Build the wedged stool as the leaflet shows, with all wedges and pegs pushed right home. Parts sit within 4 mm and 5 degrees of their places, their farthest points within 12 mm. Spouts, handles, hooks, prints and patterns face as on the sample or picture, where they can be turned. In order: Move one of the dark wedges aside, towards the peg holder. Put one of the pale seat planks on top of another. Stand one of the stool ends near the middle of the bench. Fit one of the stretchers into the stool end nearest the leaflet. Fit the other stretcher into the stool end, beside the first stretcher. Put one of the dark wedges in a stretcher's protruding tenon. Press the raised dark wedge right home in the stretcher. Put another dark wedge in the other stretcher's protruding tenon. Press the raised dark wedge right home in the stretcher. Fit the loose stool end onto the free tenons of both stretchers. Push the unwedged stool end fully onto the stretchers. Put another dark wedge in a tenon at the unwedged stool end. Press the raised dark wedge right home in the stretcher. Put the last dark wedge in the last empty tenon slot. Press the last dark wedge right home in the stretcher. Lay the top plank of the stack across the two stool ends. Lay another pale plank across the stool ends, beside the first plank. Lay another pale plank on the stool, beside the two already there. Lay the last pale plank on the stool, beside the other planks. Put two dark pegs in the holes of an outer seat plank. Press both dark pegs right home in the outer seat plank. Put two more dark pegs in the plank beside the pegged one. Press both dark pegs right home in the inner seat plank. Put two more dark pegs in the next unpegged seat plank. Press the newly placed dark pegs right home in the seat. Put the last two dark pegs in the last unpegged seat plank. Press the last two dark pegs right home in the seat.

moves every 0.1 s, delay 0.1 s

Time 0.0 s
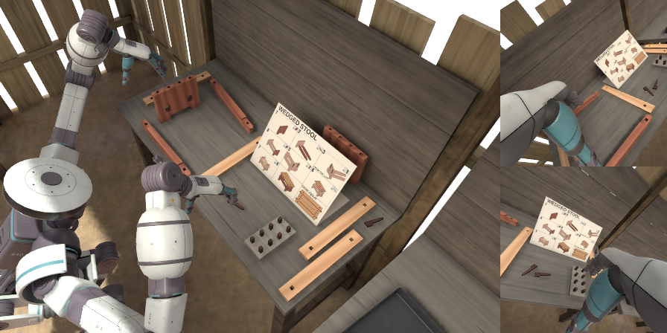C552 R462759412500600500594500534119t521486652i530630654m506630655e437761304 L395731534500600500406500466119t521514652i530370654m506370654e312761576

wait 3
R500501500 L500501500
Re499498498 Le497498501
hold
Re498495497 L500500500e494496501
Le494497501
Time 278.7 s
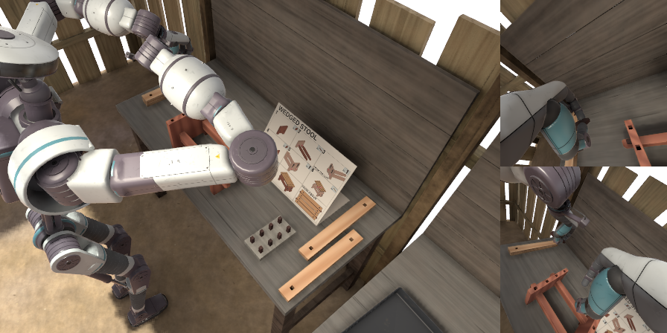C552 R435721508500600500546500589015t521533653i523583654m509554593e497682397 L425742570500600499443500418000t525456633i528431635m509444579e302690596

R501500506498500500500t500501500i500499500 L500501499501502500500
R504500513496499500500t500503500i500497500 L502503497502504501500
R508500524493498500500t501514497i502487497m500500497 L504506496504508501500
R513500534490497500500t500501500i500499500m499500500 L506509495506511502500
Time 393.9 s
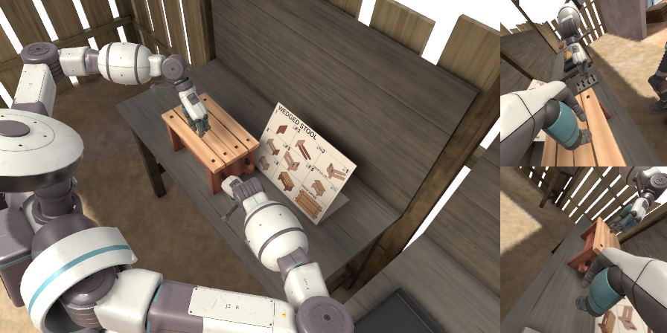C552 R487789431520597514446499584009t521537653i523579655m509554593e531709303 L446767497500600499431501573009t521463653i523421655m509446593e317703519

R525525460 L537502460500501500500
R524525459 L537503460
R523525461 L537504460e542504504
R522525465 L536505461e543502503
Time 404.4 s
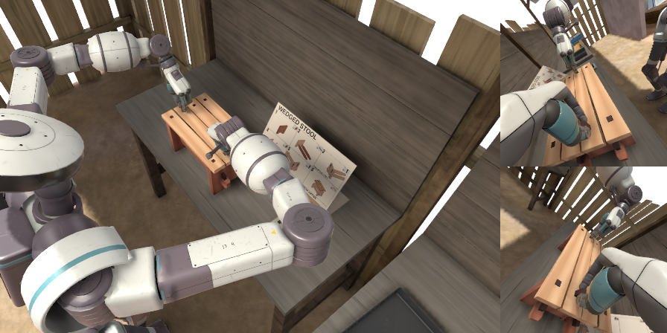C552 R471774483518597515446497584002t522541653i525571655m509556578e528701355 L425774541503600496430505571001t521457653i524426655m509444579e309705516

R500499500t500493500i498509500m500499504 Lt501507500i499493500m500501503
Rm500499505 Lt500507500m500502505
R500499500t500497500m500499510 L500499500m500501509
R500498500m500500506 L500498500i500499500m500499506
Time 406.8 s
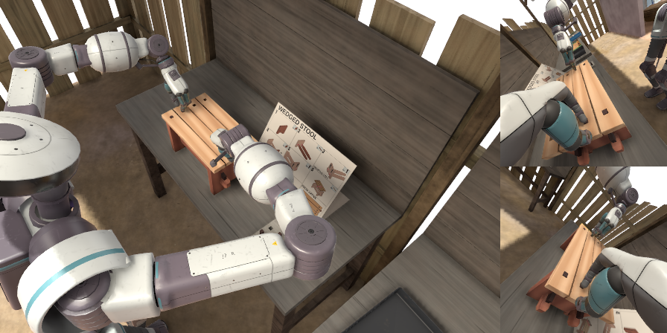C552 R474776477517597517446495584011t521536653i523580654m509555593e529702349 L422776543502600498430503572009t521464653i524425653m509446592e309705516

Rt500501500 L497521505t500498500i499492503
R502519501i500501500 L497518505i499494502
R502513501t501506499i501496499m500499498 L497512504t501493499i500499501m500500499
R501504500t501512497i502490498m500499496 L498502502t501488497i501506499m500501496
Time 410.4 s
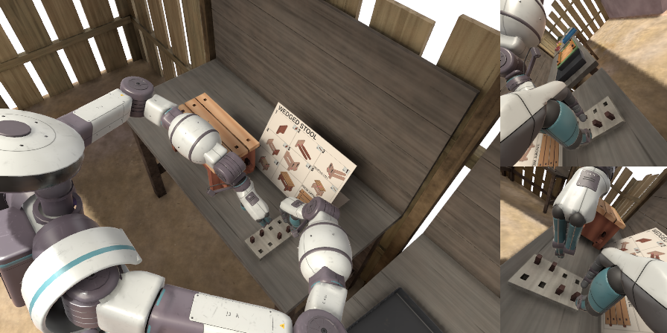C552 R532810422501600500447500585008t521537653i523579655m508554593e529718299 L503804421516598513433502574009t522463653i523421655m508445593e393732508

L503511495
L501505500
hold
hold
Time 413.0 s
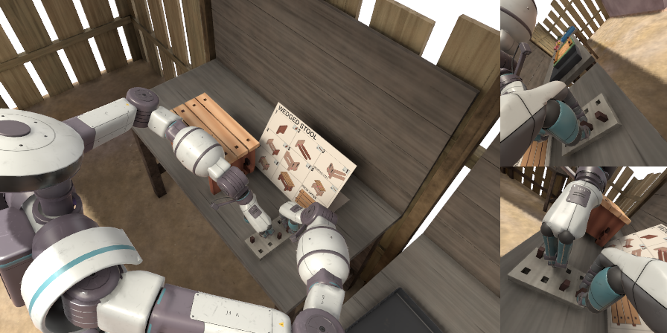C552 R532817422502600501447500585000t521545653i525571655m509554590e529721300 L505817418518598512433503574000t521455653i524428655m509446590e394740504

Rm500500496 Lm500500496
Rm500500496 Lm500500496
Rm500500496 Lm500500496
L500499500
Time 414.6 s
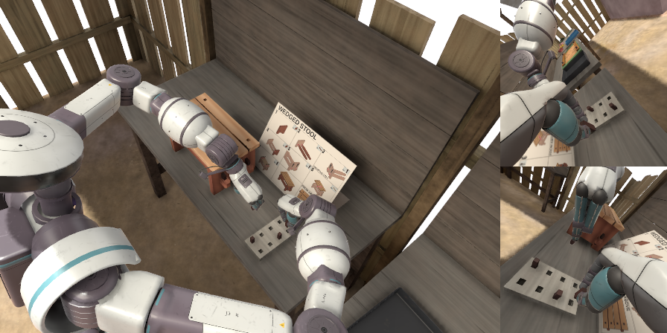C552 R529806425503600502448500586000t521545653i525571655m509556578e529716299 L496790435518598513433503574000t521455653i525428655m509444579e379722516

R472463528e505483519 L479466540
R469463530500500501500e505484522 L479465541
R467466530e505485525 L479467540
R469464530500499501500e504483526 L480466540
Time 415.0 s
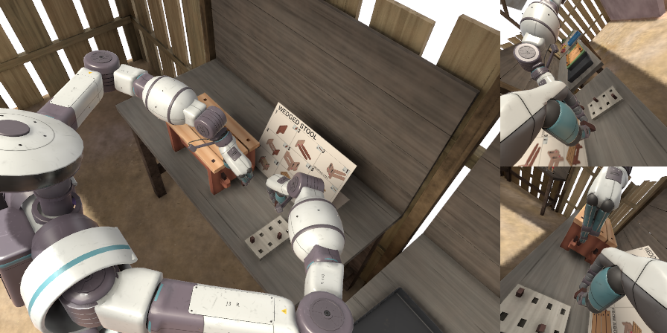C552 R518790436503600502448500585000t521545653i525571655m509556578e532708306 L487776452518598513433503574000t521455653i525428655m509444579e363711521

R469463530e503482527 L479469541
R469464530e502483529 L478475543500499500500
R468465531e502483530 L476483545
R469465532501500501500e500482532 L475489547
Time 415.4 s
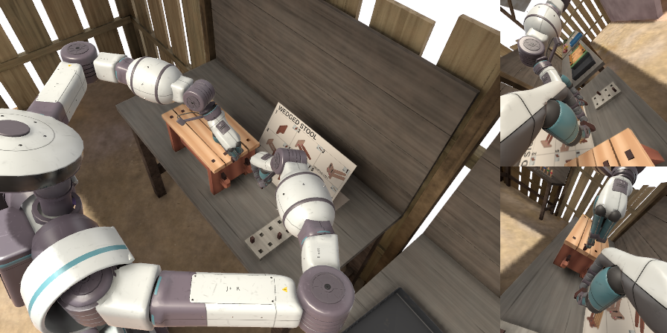C552 R504775449502600501447500585000t521545653i525571655m509556578e533701318 L478763469518597513433503574000t521455653i525428655m509444579e346705523

R471470534t503515495 L475495549
R475474537 L475497550
R478485542500499501500e495493545 L474501549
R481493547e493497549 L473500550499500500500
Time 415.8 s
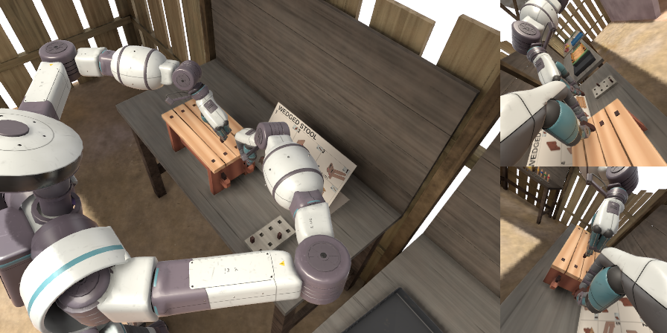C552 R492761464502600502447499585000t522545653i525571655m509556578e532694333 L467759490519597512432504574000t521455653i525428655m509444579e330703522

R484499549501499501500e490501549 L474499551e472496495
R487505547 L473500550e476496495
R491507538 L474499549e479497495
R493510526 L474501549500499501500e481499495
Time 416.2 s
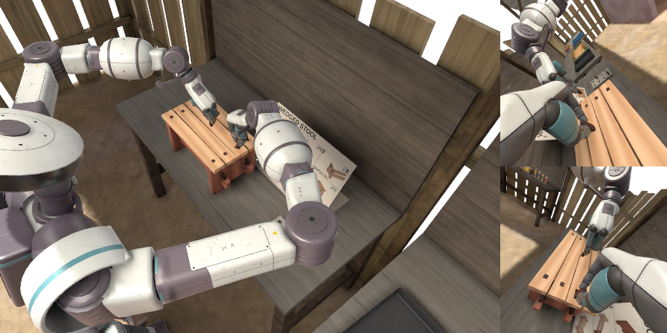C552 R485760484500600502446498584000t522545653i525571655m509556578e528694354 L455759511520597511433505574000t521455653i525428655m509444579e318702519

R497508514501500500500 L474499549e485498496
R499507505 L474499548e487498496
R501505501 L476501546e491500497
L479502544501499500500e494500498
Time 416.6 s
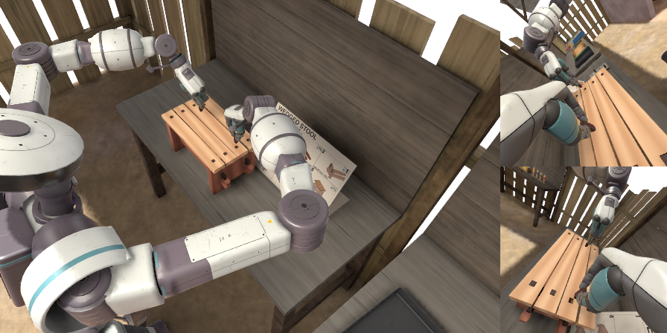C552 R482764491499600502446498584000t522545653i525571655m509556578e526697362 L444760532519598511432505573000t521455653i525428655m509444579e311702517

L483509535e497502499
L489510525t504485495e500502500
L495508514
L498507505
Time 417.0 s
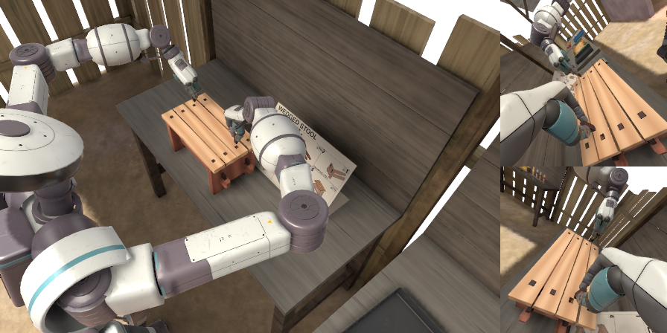C552 R482764492500600503446498584000t522545653i525571655m509556578e526697362 L436762548520597511432505573000t522455653i525428655m509444579e310703517

L500505501
R500500499 L500501500
hold
hold
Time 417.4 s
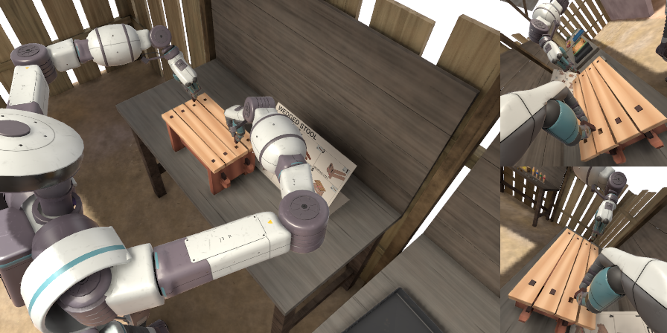C552 R483764492500600503446497584000t522545653i525571655m509556578e526697362 L436764549519597512431505573000t522455653i525428655m509444579e310703517

R500502500499500500500 L500502500
R500504500 L500505500499500500500
R500508500499499500500 L500508500
R499510500498499500500 L499510501498500500500
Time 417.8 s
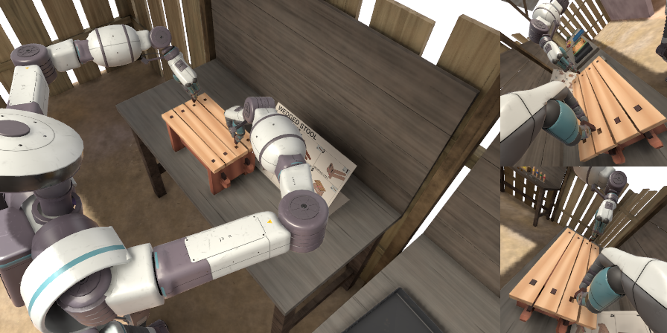C552 R483765492500600502446498584000t522545653i525571655m509556578e525697362 L436765549519598511431505573000t522455653i525428655m509444579e310703517

R499512500 L499512501
R499512500t504515495 L499512500
R500512499 L500512500
R500510499 L500511500
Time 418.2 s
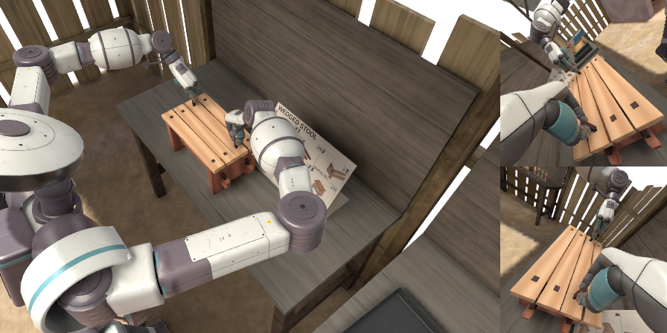C552 R482771491500600500445500584000t522545653i525571655m509556578e525700363 L435770549519598510431506573000t522455653i525428655m509444579e311705517

R500509500 L500509500
R500507500 L500506500
R500502500 L500502500
R500498500 L500499500
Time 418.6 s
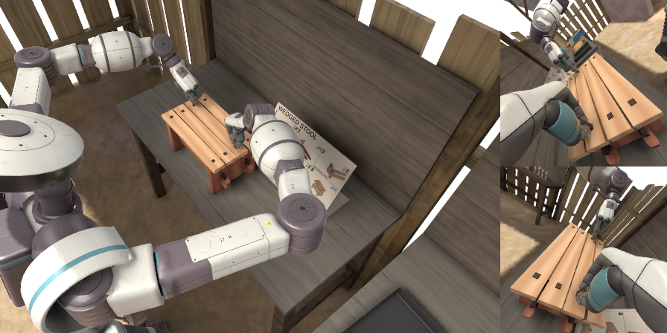C552 R482774491500600500445500584000t523545653i525571655m509556578e525702363 L436773549519598510431506572000t522455653i525428655m509444579e311706517

R501497501 L499498500
Rt502511497i501488496 L499498499t502489497i501512496
R501501501t500504499i500496499 L499500499t501496499i501504499
R501502501t500499500i500501500 L500502500t500501500i501500500
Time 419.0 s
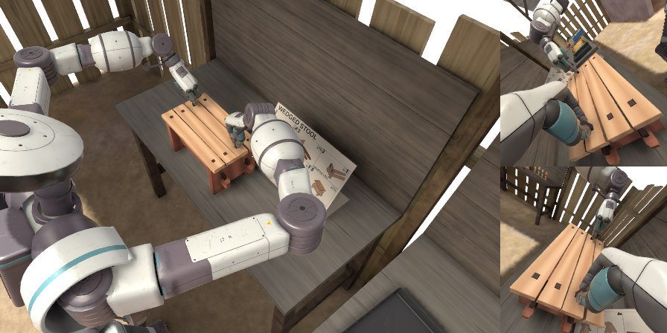C552 R483773491500600500445500584000t523544653i524571655m509556578e525702363 L435773549519598510431506572000t522455653i524428655m509444579e311706517

Li500499500
R500500500 L500500500
R500498500t500499500i500501500 L500498500t500501500i499499500
Rt500497500i500503500 Lt501503500i500497500
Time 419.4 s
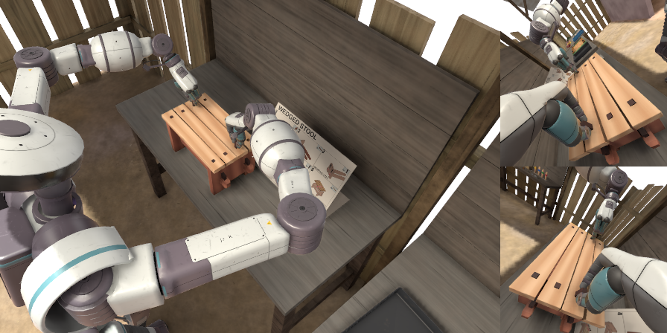C552 R483773492500600500445500584001t522543653i525573655m509556578e525702363 L435773549519598510431506572001t522457653i524426655m509444579e311706517

R500499500t500493500i499508500m500498503 L500499500t500507500i499493500m500501503
Ri499506500m500500505 Lm500500505
R500499500t499497500m500500507 L500499500m500501510
R500498500t499499500i499501500m500501506 L500498500i500499500
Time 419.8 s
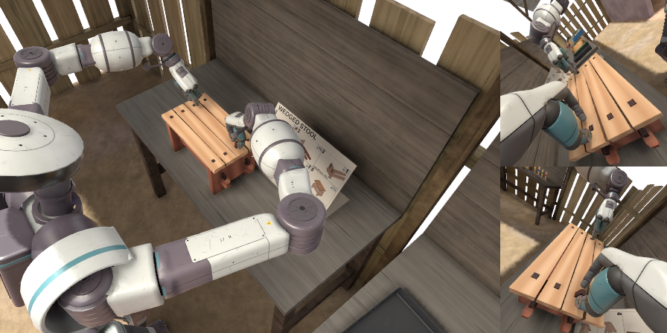C552 R483773492500600500445500584011t522536653i524580655m509555582e525702363 L435773549519598510431506572010t522463653i523420655m509445583e311706517

R500494500m500501505e500493501 L500494500m500499505
R500489500m500500503 L500489500m500500503
R501482498501500501500m500500503 L498483502499500499500m500500503
R503480494502500502500m500500503 L495481504499500498500
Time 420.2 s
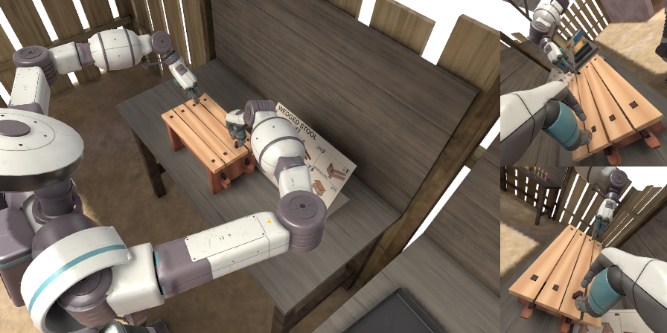C552 R483769492500600500445500584012t521536653i523580655m509555589e525700363 L435769549519598510431506572011t522464653i523419655m509446590e311705517

R507486489505500503500 L491486507498501497500m500500502
R510495485507501503500m500500502 L489495509497502496500
R509506487507501503500e507513474 L490506509497501497500
R506511492505500503500m500499501e504512483 L495510506498501498500
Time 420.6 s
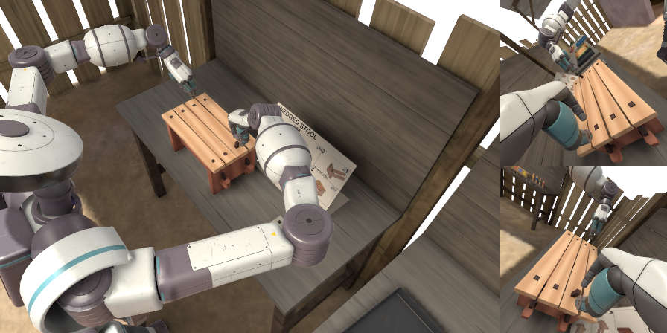C552 R486765487496600508446491584012t521536653i523580655m509555592e528701355 L431765552524597506433512573011t522464653i523419655m509446593e308705516

R502517497m500499501 L498516503500500499500e500500500
R500520500499500500500 L500519501
R499519501498500499500 L500518501502499502500
R499523500496500498500 L500520499503499503500
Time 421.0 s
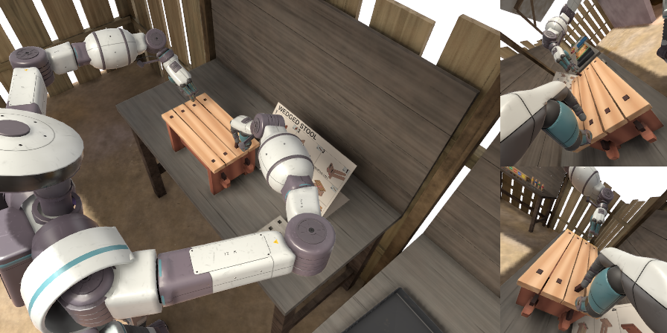C552 R487770486494599511446487583011t521536653i523580655m509554593e529705351 L431771553525597506433513573011t522464653i523419655m509446593e308705516

R499531500493500496500 L503521498504499504500
R500538501490500494500 L504519500506499505500
R501542501490500494500i499503501 L504519503505499506500
R503545500491500495500i499505502 L503522505503499505500
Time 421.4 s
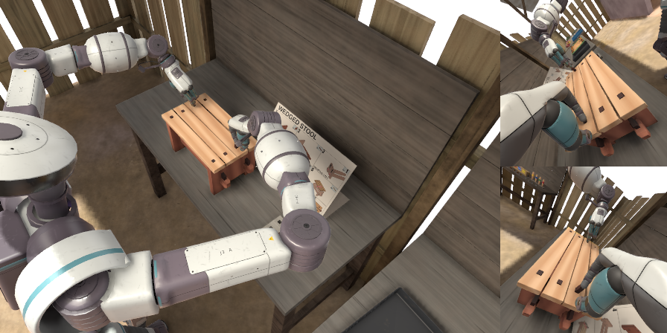C552 R485770487497600508446492584009t521536653i524576653m509554593e527704355 L431775551520597513431505572010t522464653i523421654m509446593e309706516

R505506508499500501500t500498500i498511504e500500500 L505507507499500500500
R507505508i497518507
Li499496501
Ri500500499
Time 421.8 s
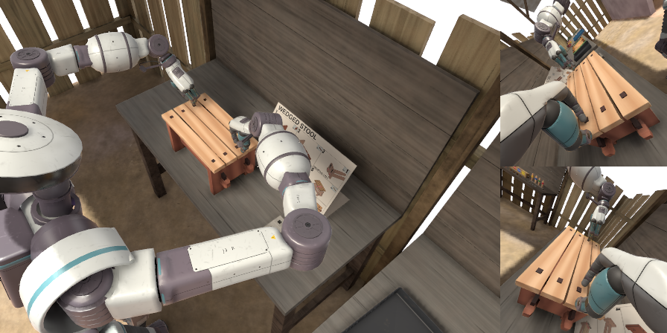C552 R486773488495600507446491584015t521534653i522586656m509554593e527706355 L432775553521597511431507572009t522464653i524423654m509446593e309706516

Ri500496499 Li499495501
Li499497501
hold
Li500499501
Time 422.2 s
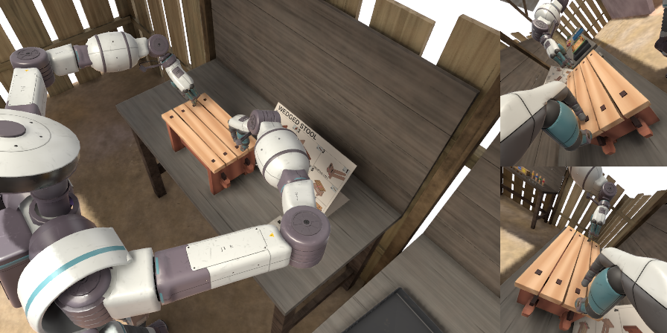C552 R485772488497600507446492584014t521534653i523583655m509554593e527704356 L432775553521597512431506572012t522464653i523418655m509446593e309706516

L500504501
L499501501i500499501
L500493501
L501484500
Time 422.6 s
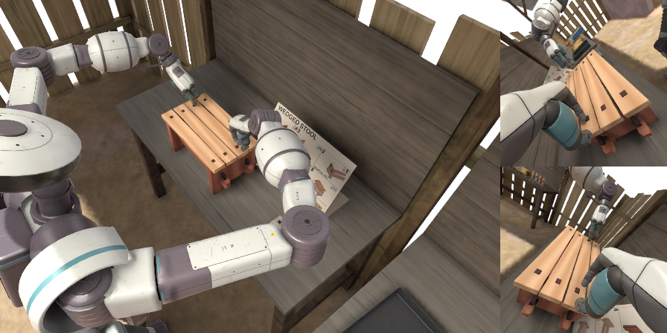C552 R486772488497600507446493584014t521534653i523583655m509554593e527704356 L432775553520597512431505572012t522464653i523418656m509446593e309705516

L501477499i500502499
L500477499
L500481500
L500488500
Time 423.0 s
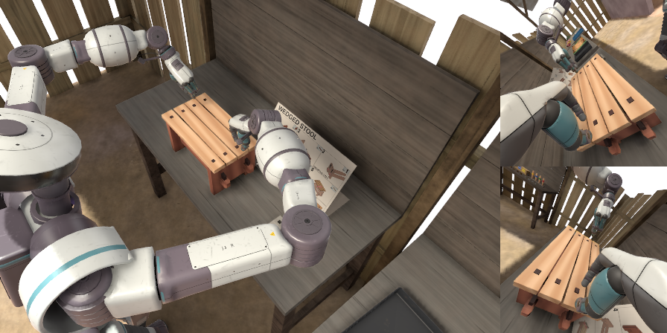C552 R486772488497600507446493584014t521534653i523583655m509554593e527704356 L432765553520597513431505572011t522464653i523419655m509446593e308704516

L500495500
hold
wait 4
L499502501
hold
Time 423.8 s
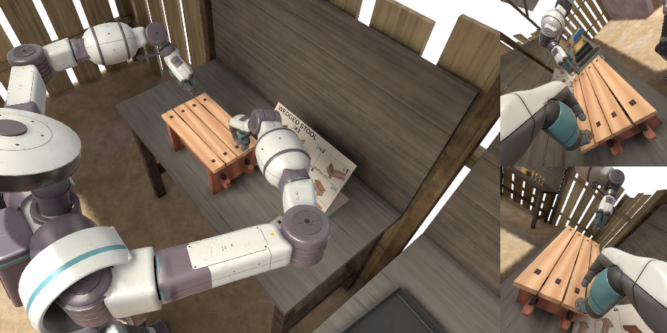C552 R486772489497600507446493584014t521534653i523583655m509554593e527704356 L432762553520597513431505572011t522464653i523420655m509446593e308703516

L500502500
hold
hold
R499497501i500498500 L498506500499500499500
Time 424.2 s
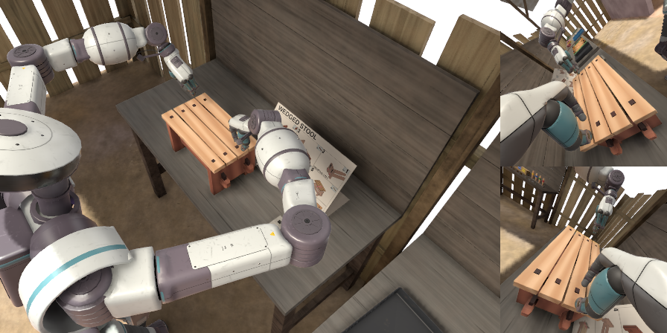C552 R486772489497600507446493584014t521534653i523583655m509554593e527704356 L432763553520597513431505572011t522464653i523420655m509446593e308703516

R498493503t500501500i500497499 L496513501498501498500
R498489504t500506499i501492498m500500498 L495518502497501497500
R498487504t500502500i500499500m499500500 L495520501496501497500
R499487502t501504499i501496499m500500499 L496518501497501498500
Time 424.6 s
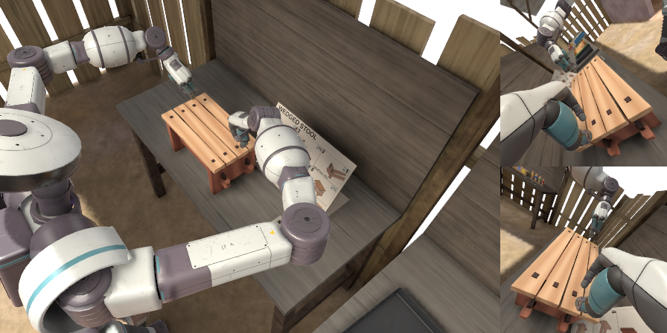C552 R485768490497600507446493584009t521537653i524577654m509554592e527703357 L431768553523597509432509573011t522464653i523420655m509446593e307704516

R499490501t500499501i499503501m500500501 L498513500e500501500
R500495500 L500507499e500498500
L500502499500500499500
Rt500499500i500501500
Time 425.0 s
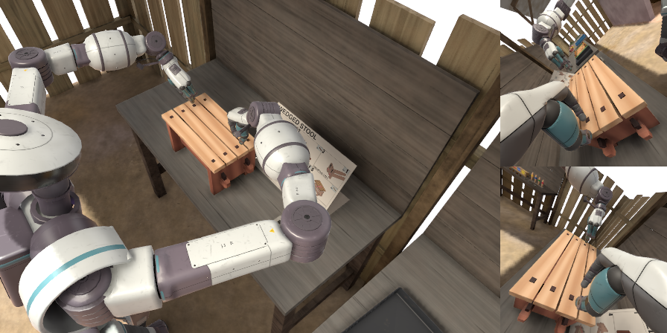C552 R485765490497600507446493584010t521536653i523580655m509554592e527701357 L430773553525597507433512573011t522464653i523420655m509446593e307705515

R500501500
hold
hold
hold
L500499500
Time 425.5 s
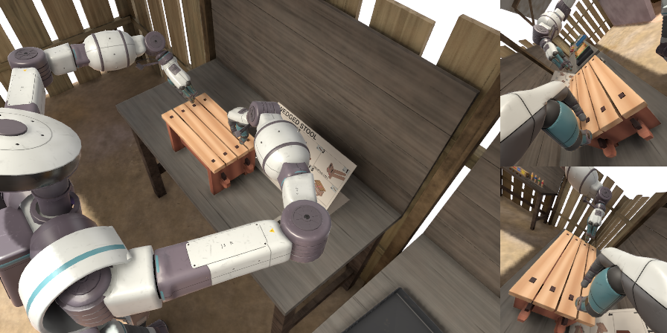C552 R485764490497600507446493584011t521536653i523580655m509554593e526701357 L430773553525596507433513573011t522464653i523420655m509446593e307705515

hold
hold
hold
L500503501
L501506500
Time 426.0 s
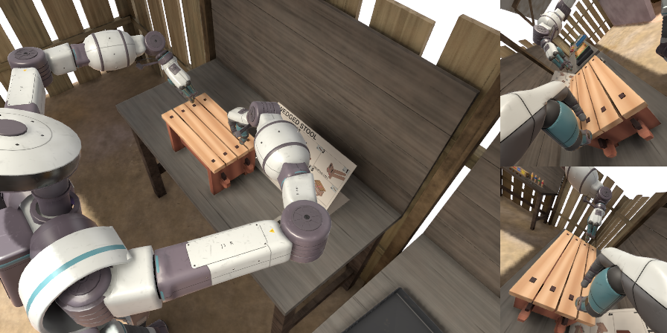C552 R485765490497600507446493584011t521536653i523580655m509554593e526701357 L430772553525596507433512573011t522464653i523420655m509446593e307705515

L501509500500500501500
L502511500501500502500
L503513499504499504500
L503516498507498506500
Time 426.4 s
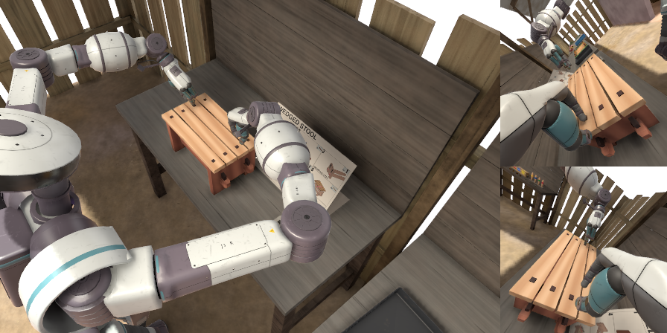C552 R485764490497600507446493584011t521536653i523580655m509554593e526701357 L430775553524597507433512573011t522464653i523420655m509446593e308706516

L502520499506498506500
L501524501504499505500
hold
L498524503501500504500i499495502
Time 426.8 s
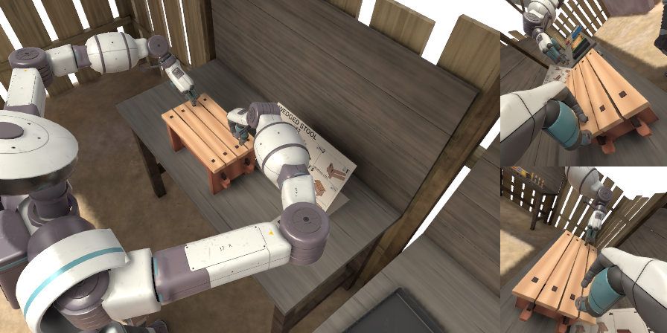C552 R484764489497600507446492584011t521536653i523580655m509554593e526701357 L432775552520597515430504572009t522464653i524424653m509446593e309705516

L497524504i499493503
Li499492503
Li499491503
L498526503
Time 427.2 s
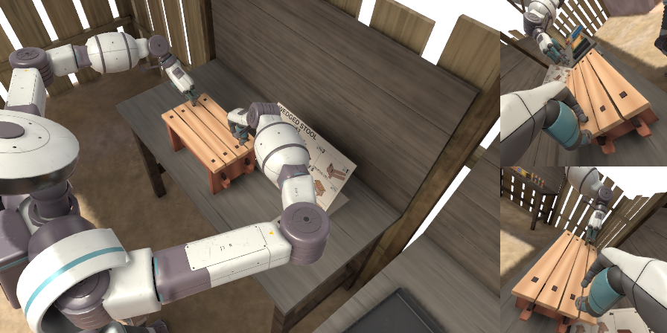C552 R484765489496600507446492584011t521536653i523580655m509554593e526701357 L432775552520597514430504572009t522464653i524424654m509446593e309706516

L498527503i499490503
L498528503i498490503
L498529504i498489503
Li498488503
L499530503
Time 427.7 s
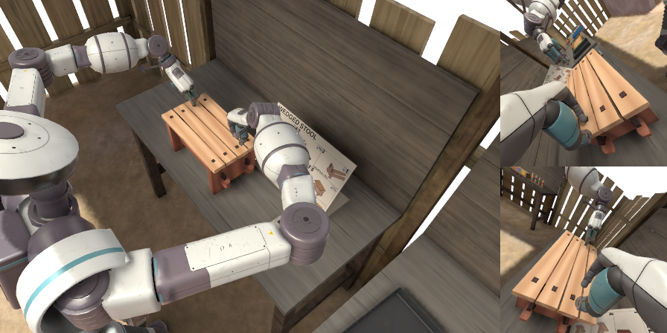C552 R484764489497600507446492584011t521536653i523580655m509554593e526701357 L431775552521597514430505571009t522464653i524423654m509446593e308706516

Li498488503
Li498487503
Li498487503
R502501504t500501500 L499529503t500499500i499493502
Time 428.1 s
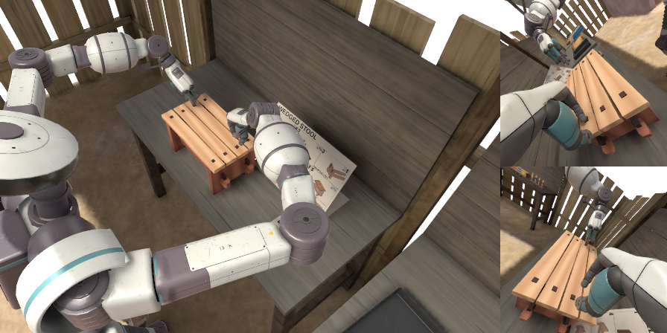C552 R484764489497600507446492584011t521536653i523580655m509554593e526701357 L431775552521597514430505571010t522464653i523422654m509446593e308706516

R504504501t501505499i501495499m500500499 L501526505t500496499i500501500m500500499
R507507495499500499500t500501500i500499500m500500501 L503521506t500490498i501507498m500500496
R512511487m500500501e505499483 L506511508t501486496i502512497
R515514479e506501476 L507499510t501488497m500500496
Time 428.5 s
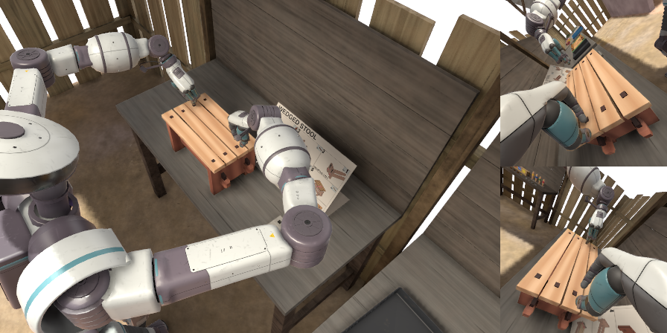C552 R486766486498600506446493584008t522538653i524578655m509554593e527702355 L432775552520597513431504572002t522458652i524426653m509445590e309706516

R519519470499500500500e507506468 L510487505i501508498m500500496
R520522462e506508463 L512475495t499512503i498488503m500500503
R521524457498501500500 L513477478i498488503m500500503
R521525456498501499500 L515485465
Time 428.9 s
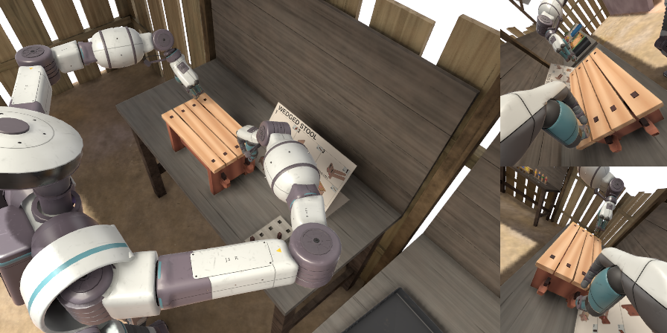C552 R494774473498600505446494584009t521537653i523579655m509554593e530703342 L436769553517597515430501572000t522456652i524427653m509446589e312705517

R521526458 L517496457m500500503e499497500
R521527460498500500500 L519502453e502497501
R522526460498500500500 L521504451499501500500e506498502
R522525459 L521502450
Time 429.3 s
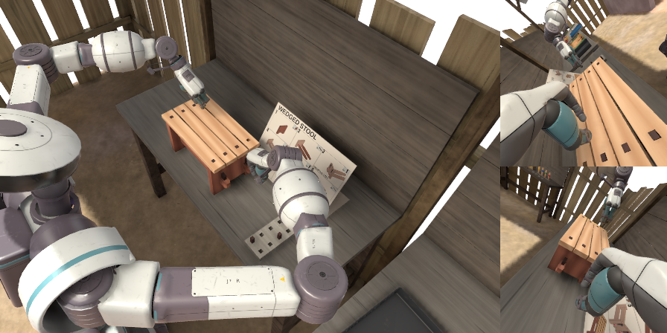C552 R504784455499600504447497585009t521537653i523579655m509554593e532708325 L444766534517597516430500572009t522463653i523421654m509446593e312703517

R521526458498500499500e498507464 L521503449
R521525458e497505466 L521502448
R521525459498501500500e496505467 L521502449
R521527459498501500500e495507467 L521502450
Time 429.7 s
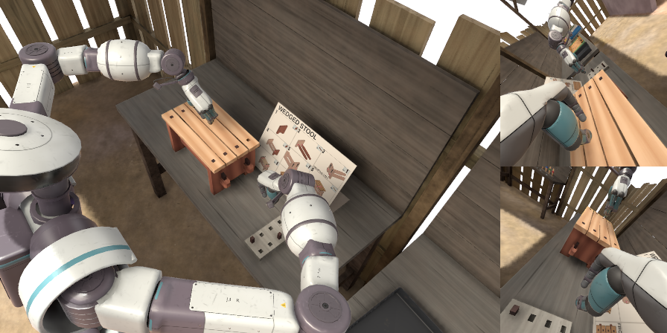C552 R513794437501600502447499585009t521537653i523579655m509554593e531711309 L453766512517597516431500572009t522463653i523421654m509446593e316703518

R520525462e494507470 L521502450
R519524465499500499500 L520502450
R515522472 L520502450499501500500
R510520479498500500500 L521503449e530504504
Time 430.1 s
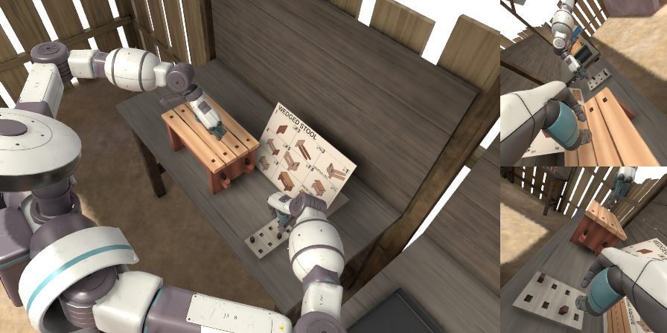C552 R522804421502600501448500585009t521537653i523579655m509554593e529713296 L462766491517597515431500572009t522463653i523421654m509446593e325704520

R506514489 L521504450e531503504
R503510496 L520507452e533504503
L519514454e534509501
L519519455e535511500
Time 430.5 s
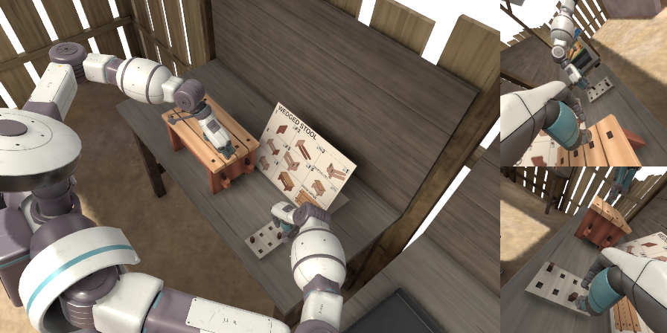C552 R524809417501600499448501585009t521537653i523579655m509554593e528716293 L471768470516598515431500573009t522463653i523421654m509446593e339705522

L518524456499500499500e535514498
L517529456e536519496
L517529457e536521494
L517530457e537523492
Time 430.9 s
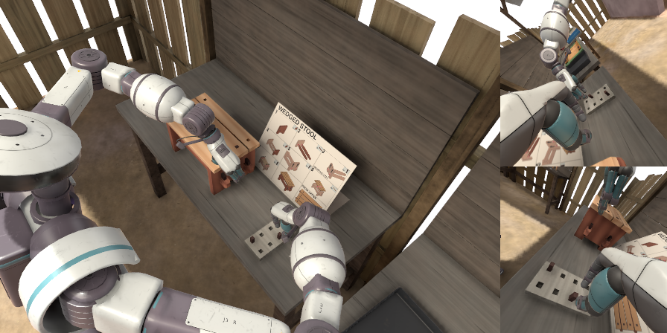C552 R524809417502600499448501585009t521537653i523579655m509554593e528716293 L479778451517598514431501573009t522463653i523421654m509446593e355711521

L517531457499501500500e538525490
L518530457e538527487
L518530457e537528485
L517529458e535529483
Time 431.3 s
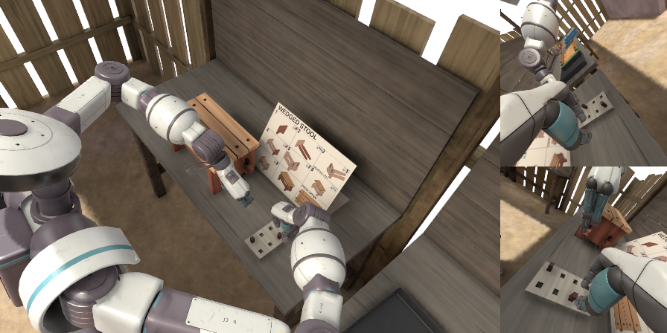C552 R524809417502600499448501585009t521537653i523579655m509554593e528716293 L486791432516598513432501573009t522463653i523421654m509446593e371721517

L516530459e533530481
L515528462e530529480
L513526469e523525482
L509523478e515520486
